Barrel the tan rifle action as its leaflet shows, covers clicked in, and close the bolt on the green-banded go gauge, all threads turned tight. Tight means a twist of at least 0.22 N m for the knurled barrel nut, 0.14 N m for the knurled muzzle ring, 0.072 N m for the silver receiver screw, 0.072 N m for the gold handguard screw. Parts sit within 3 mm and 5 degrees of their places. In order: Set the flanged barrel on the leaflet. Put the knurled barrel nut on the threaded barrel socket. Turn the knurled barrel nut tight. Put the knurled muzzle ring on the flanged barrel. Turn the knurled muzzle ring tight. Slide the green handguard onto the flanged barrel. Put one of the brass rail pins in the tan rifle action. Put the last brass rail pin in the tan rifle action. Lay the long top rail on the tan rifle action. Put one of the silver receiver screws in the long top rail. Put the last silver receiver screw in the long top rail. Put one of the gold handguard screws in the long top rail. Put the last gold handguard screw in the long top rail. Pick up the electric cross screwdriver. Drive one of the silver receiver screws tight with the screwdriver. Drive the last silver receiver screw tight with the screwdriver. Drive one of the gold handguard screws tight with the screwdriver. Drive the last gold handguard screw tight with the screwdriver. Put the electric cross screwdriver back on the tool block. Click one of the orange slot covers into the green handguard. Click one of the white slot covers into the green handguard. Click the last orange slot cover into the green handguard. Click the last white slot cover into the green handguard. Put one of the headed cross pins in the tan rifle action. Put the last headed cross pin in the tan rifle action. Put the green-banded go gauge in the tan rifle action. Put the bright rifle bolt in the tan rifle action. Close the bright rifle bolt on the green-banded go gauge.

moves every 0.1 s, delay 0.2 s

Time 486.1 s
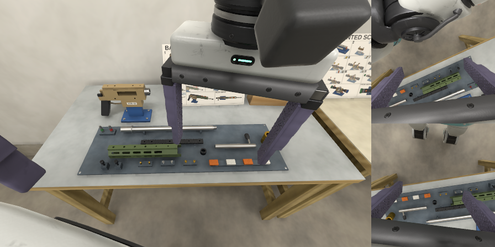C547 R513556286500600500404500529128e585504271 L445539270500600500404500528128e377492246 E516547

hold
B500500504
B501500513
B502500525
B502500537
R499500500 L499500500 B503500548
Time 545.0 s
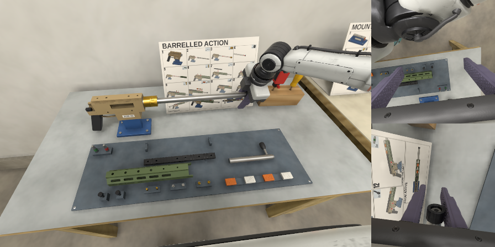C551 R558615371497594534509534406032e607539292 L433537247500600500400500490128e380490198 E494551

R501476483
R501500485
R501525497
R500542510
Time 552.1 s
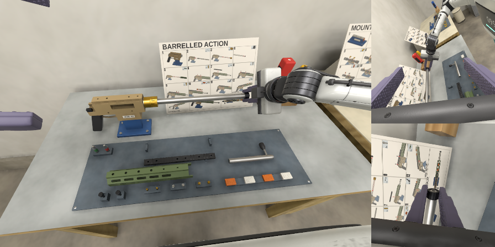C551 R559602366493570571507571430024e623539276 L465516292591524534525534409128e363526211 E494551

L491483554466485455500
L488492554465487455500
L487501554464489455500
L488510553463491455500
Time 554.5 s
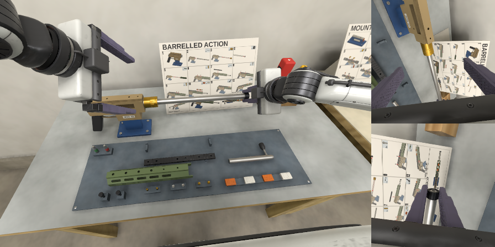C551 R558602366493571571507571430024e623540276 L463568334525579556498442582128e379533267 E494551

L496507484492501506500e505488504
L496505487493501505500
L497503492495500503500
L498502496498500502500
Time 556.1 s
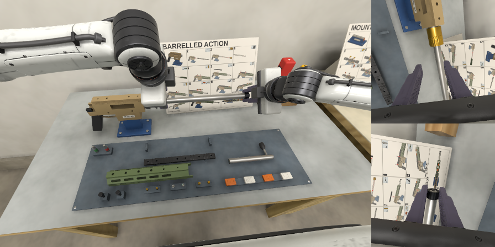C551 R558602366493571571507571430024e623540276 L487586345497584554494446584046e415529292 E494551

L509516516502499501500
L503511510502499500500
L501505505
hold
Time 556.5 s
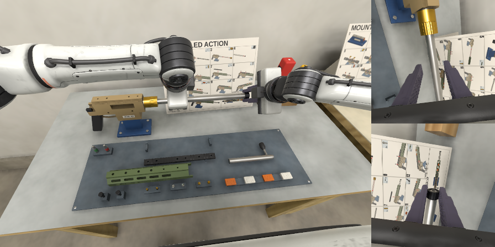C551 R558602366493571571507571430024e623540275 L492593352494582557492443582046e424533295 E494551

hold
hold
L499503502
L499507505499500500500
L499512508
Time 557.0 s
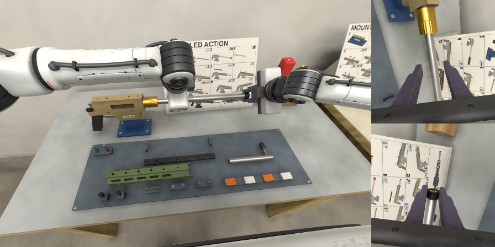C551 R558602366493571571507571430024e623540276 L492594353494582557492442581046e423534295 E494551

L500514509
L499515510
L499513509
L500510507
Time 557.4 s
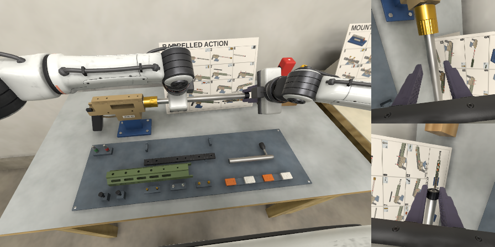C551 R558602366493571570507571430024e623540275 L492599356494582556492443582046e424536295 E494551

L500507504
L500503502
hold
hold
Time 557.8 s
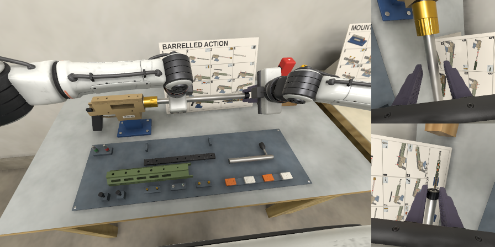C551 R558602366493571570507571430024e623540275 L491603359494582556492443582046e425539295 E494551

L500500500500500500460
L500500500500500500460
L500500500500500500460
hold
L500500500500500500460
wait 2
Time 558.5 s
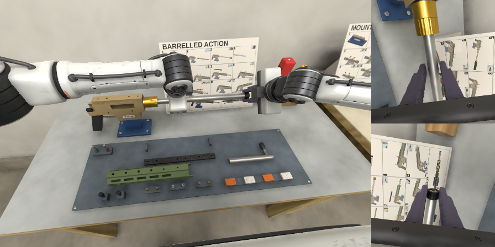C551 R558602366493571570507571430024e623540275 L491602359494582557492443582021e425539295 E494551

hold
R500501500498500500500
R500502500495500499500
R500502500491500499500
R500503499488500499500
R501503499486500498500
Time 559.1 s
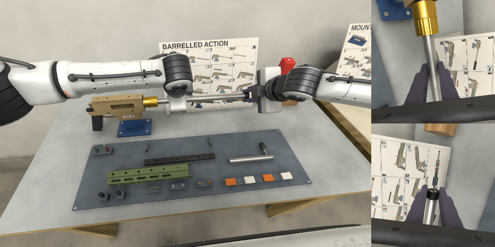C551 R558602366493573568507568427024e623539276 L491602359494582557492443582021e425539295 E494551

R501503498483500498500
R501503498481500497500
R501502498481500497500
R501502498481500498500
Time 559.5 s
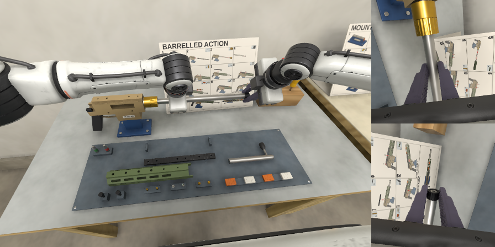C551 R559603366494586551508551415024e618536282 L491602359494582557492443582021e425539295 E494551

R501501498482500498500e477491519
R501500498485500498500 Le500498500
R501500499488501498500
R500500499492500498500
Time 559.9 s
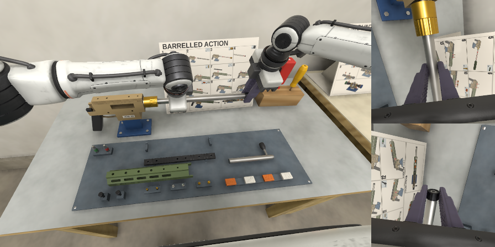C551 R559603365497598521510521403024e606531293 L491602359494582557492443582021e425538295 E494551

R500500499495500499500
R500500499497500500500
R500500500498500500500
hold
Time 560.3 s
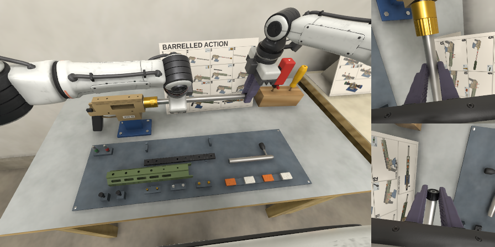C551 R559604364499599510510510401024e602532296 L491603359494582557492443582021e425538295 E494551

hold
R500500500499500500515 L500501500500500500518
hold
hold
hold
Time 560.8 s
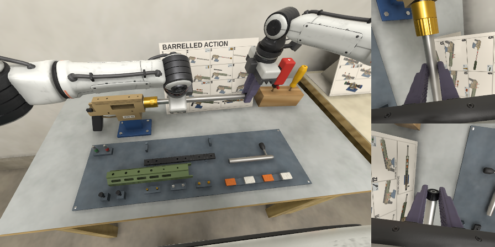C551 R559604364499600509510509401023e602532296 L491603359494582557492443582021e425538295 E494551

hold
hold
R500499499 L500498500
R500495499 L500495497
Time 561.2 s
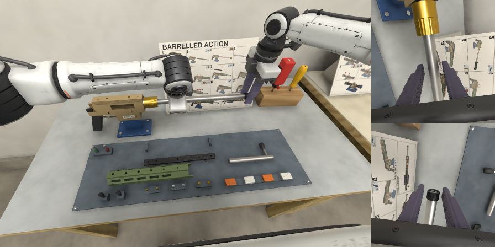C551 R559604364499600509510509401038e602532296 L491603359494582557492443582039e425539295 E494551

R499490498 L499491493
R494485494 L495486486499501499500
R487483488500500499513 L488482480498503499500
R476485481 L478481474496505498500
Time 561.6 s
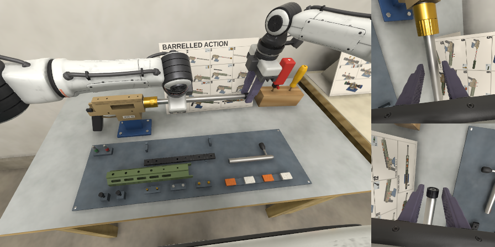C551 R558600363499600509510509401038e602530296 L490599356495583556492444582039e422537294 E494551

R467489475499500500500 L470483469495506497500
R460497470498500500500 L460487466494508496500e445490474
R455505466498500500500 L454491465492509496500
R452508464498500500500 L451493464491510495500
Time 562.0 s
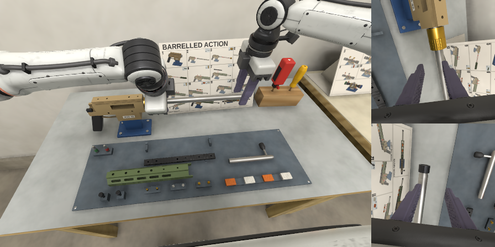C551 R547595354499600508510508401051e601528296 L480592344502585552497448585039e409534290 E494551

R451508464e479499511 L451493464492510495500
R451509464498500500500e475500512 L451493463492510495500
R452509464e472500512 L451493463492510495500
R452509464498500500500 L450493464492510495500
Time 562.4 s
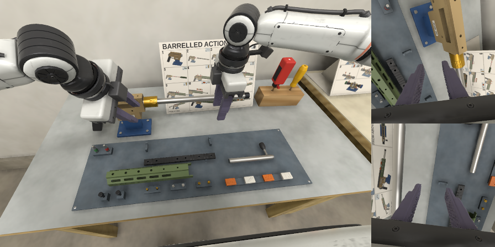C551 R525598339500600506510506401051e594528300 L459588329516590541507458590039e383532272 E494551

R452508465498500501500 L451493464492510495500
R452509464498499501500 L457494468492509496500
R452509464498499500500 L464494473493507497500
R452509466498500500500e454504506 L473496481495505498500
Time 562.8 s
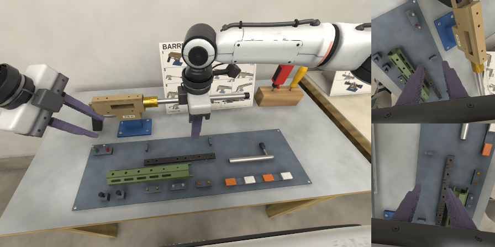C551 R504602323500600504510504401051e580529306 L438585313528592528517467593039e367533245 E494551

R454511467e456503502 L482498488497504498500
R458514468498500501500e459507500 L492500494e499501492
R463516472e462511498
R471517479 L500499500
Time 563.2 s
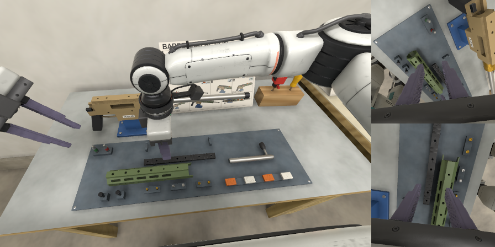C551 R481607306501600501510501400051e555531308 L427583306533592520523472593039e363533231 E494551

R480520485
R488515492
R495511496
R499506499
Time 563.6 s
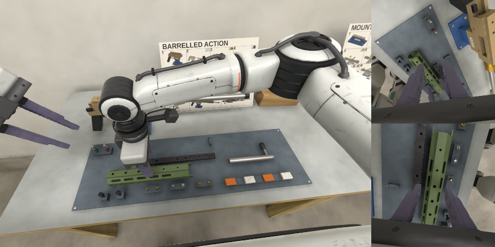C551 R471615299500600501510500401051e546536307 L427583305533592520523472593039e363533231 E494551

R500502500
hold
hold
R500503500499500500500
R500507500
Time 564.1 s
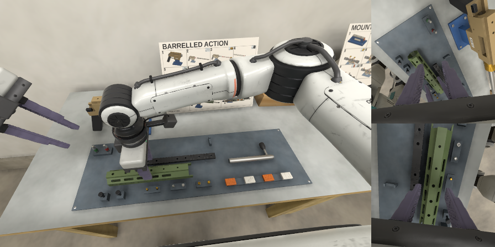C551 R471617299500600501510501401051e545537307 L427583305533592520523472593039e363533231 E494551

R500512500
R500516500
R500519500
R500521500
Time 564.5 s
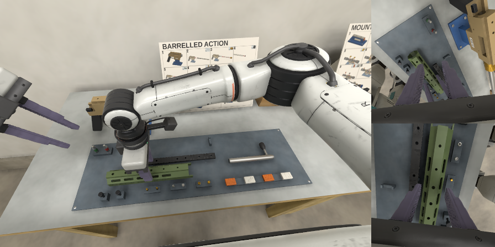C551 R471621299500600500510500400051e545539307 L427583305533592520523472593039e363533231 E494551

R500519500
R500515500
R500511500
R500507501e500499500
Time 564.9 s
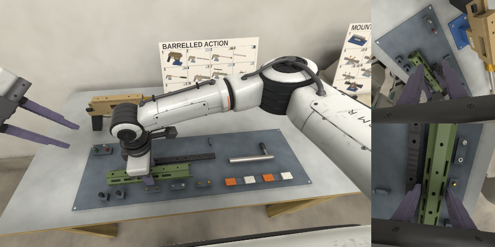C551 R471629299500600500510500401051e544544306 L427583305533592520523472593039e363533231 E494551

R500503500e499498500
R500500500
hold
R500500500500500500460
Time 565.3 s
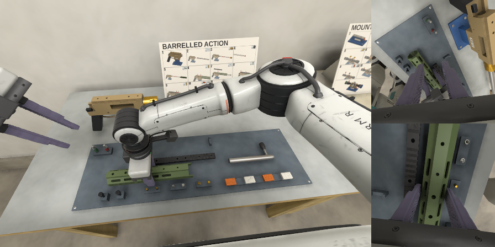C551 R471632299500600500510500401051e543545306 L427583305533592520523472593039e363533231 E494551

R500500500500500500460
R500500500500500500460
R500500500500500500460
R500500500500500500490
R500500500500500500490
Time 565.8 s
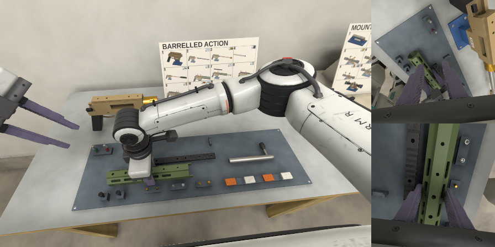C551 R471632299500600500510500401046e543545306 L427583305533592520523472593039e363533231 E494551

R500500500500500500490
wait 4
R500495500
R500489500
R501480501500502500500
R504473502500506500500
R511468504500514500500
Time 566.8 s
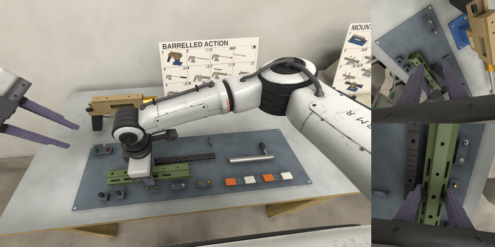C551 R471629299500600500510500400046e544543306 L427583305533592520523472593039e363533231 E494551

R517467506500523500500
R524472508499533500500e525483504
R531479511499540499500e531486503
R534484513500545500500e534488501
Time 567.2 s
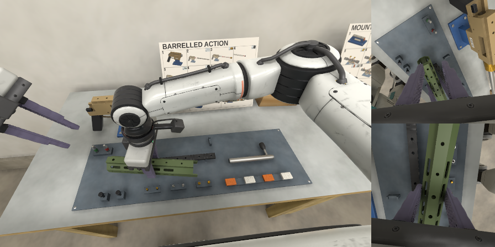C551 R477615301499600500482500402046e553536308 L427583305533592520523472593039e363533231 E494551

R536489513500548500500
R537490513499549499500
R538490513499549499500
R539490513500548500500e536493493
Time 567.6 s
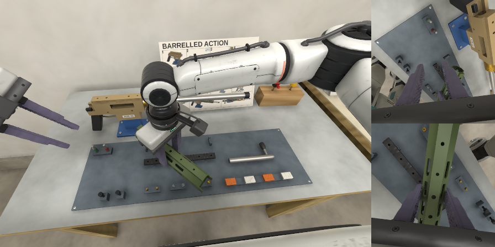C551 R492609306499600500422499437046e569532308 L427583305533592520523472593039e363533231 E494551

R540490514500548500500e539491490
R542489516499549500500e537493488
R545489517499548499500e540495485
R549488518500546499500e541492481
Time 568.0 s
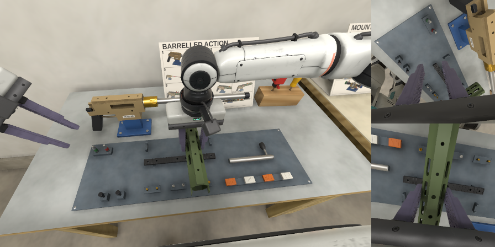C551 R507605312499600500400499498046e582530305 L427583305533592520523472593039e363533231 E494551

R552488518500544499500
R554486519500540499500
R555486520500536499500
R556486520500530500500
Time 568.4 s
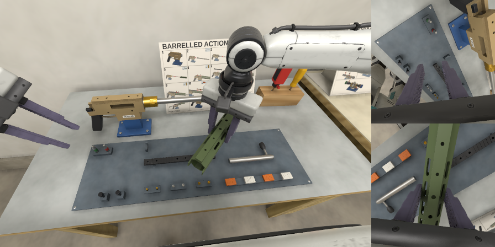C551 R529601319500600500424500565046e601528296 L427583305533592520523472593039e363533231 E494551

R557486521500524500500e528497474 L500500500
R557486522500520499500e523495476
R555486523501516499500
R553487526500513499500
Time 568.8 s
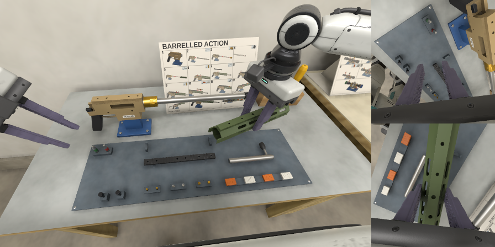C551 R554595328499600500462500592046e615527284 L427583306533592520523472593039e363533231 E494551

R551487531500511499500
R546490537500509499500
R539493542501506499500
R530498545501503499500
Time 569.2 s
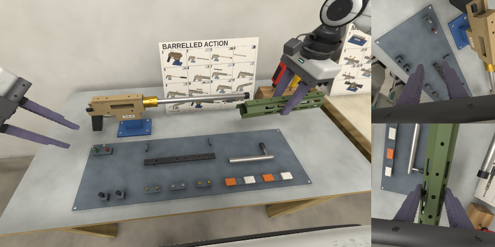C551 R580589342499600499485501599046e620527279 L427583306533592520523472593039e363533231 E494551

R522505544501502499500e475498526
R513514538
R506520530
R500523518
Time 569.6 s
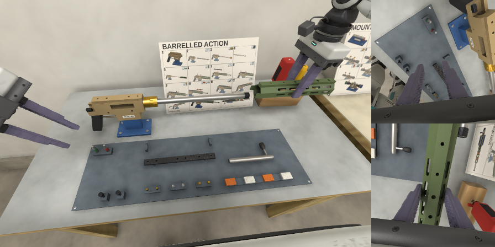C551 R592589358499600499491501600046e613527287 L427583306533592520523472593039e363533231 E494551

R496522510
R495516505501499499500
R497510502
R498504501
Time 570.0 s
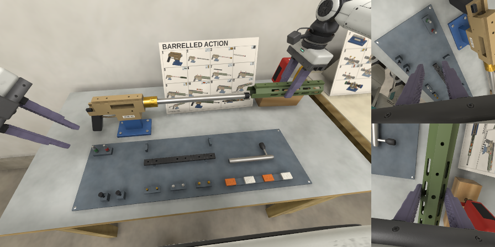C551 R594599367500600500491500600046e606531293 L427583305533592520523472593039e363533231 E494551

hold
hold
R496499499
R493499499
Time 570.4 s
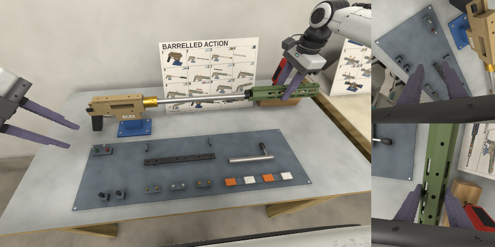C551 R593602368500600500490500600046e605532293 L427583306533592520523472593039e363533231 E494551

R488499498
R481498497
R473498497
R465498496e492496506
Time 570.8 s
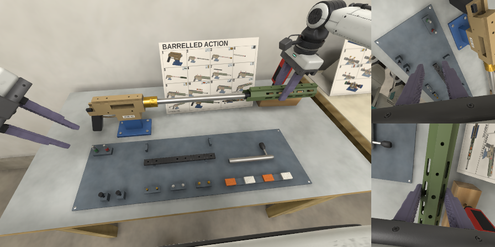C551 R590602367500600500490500600046e605532293 L427583306533592520523472593039e363533231 E494551

R457499495500499500500e490495506
R452498495e486497509
R449498495e483499510
R448498494e480498511
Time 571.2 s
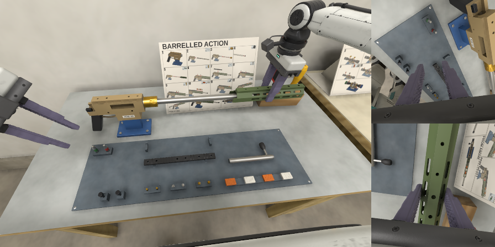C551 R572602365501600500490500599046e601531297 L427583305533592520523472593039e363533231 E494551

R447498494e477498512
R447498494e474497512
R447498494
R447498494
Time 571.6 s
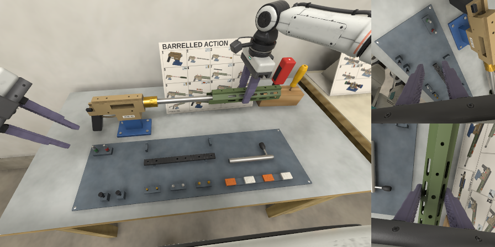C551 R552602363501600500490500599046e593531301 L427584306533592520523472593039e363533231 E494551

R447498494
R449499495
R454498496
R461499496e471498504
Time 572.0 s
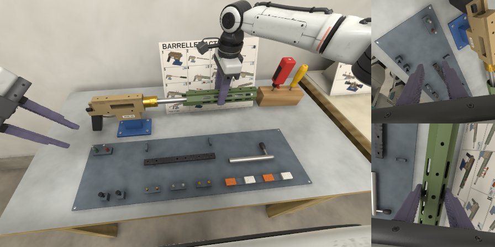C551 R526602361501600500490500599046e575530307 L427583306533592520523472593039e363533231 E494551

R473499497e481497501
R483498498e487498501
R492498499
hold
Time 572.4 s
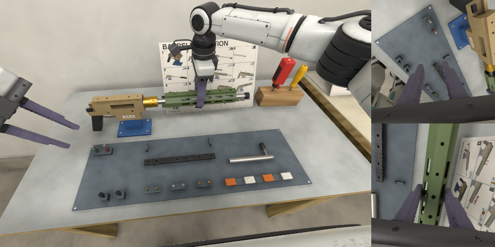C551 R511602359501600500490500599046e565530308 L427583306533592520523472593039e363533231 E494551

R500499500
hold
hold
R498499499501501500500
R495499499
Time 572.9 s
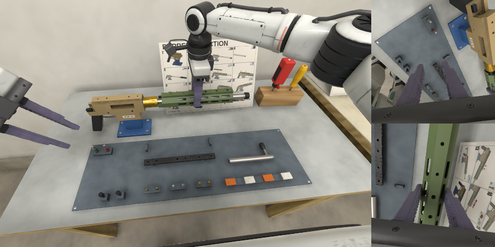C551 R510602359500600500490500599046e565530308 L427583305533592520523472593039e363533231 E494551

R495499499
R494499499
R495499500
R495498499
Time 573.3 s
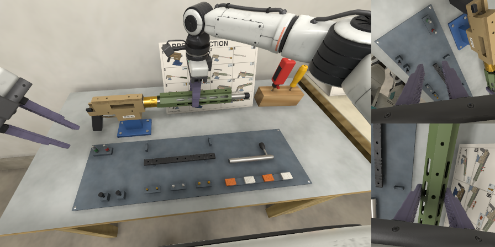C551 R508602359500600501491499600046e563530308 L427583306533592520523472593039e363533231 E494551

R495498499
R494499499
R494499500
R494499499
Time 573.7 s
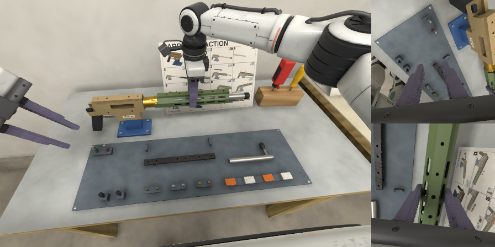C551 R506602359500600501491499600046e562530308 L427583306533592520523472593039e363533231 E494551

R495499499
R495499499
R494499500
R494499499
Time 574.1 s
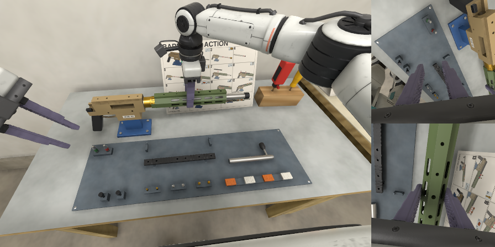C551 R503602358500600501491499600046e560531308 L427583306533592520523472593039e363533231 E494551

R495499499
R495499500
R494499500
R494498499
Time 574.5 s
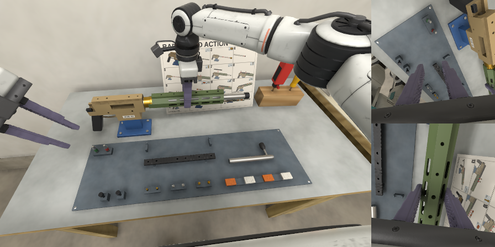C551 R500602358500600501491499600046e557531308 L427583306533592520523472593039e363533231 E494551

R494499499
R495499499
R495499499
R494499500
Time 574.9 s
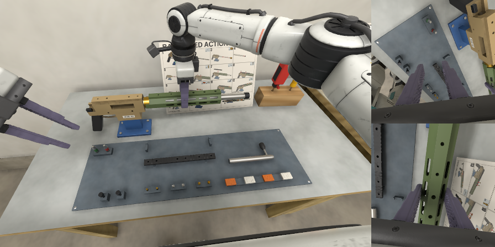C551 R498602358500600501490499600046e555531308 L427583306533592520523472593039e363533231 E494551

R494499500
R495499499
R495499499
R494499499
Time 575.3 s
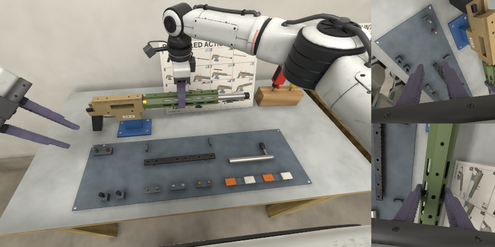C551 R496602358500600501490499600046e552531308 L427583306533592520523472593039e363533231 E494551

R494499499
R495499500
R495499500
R494499499
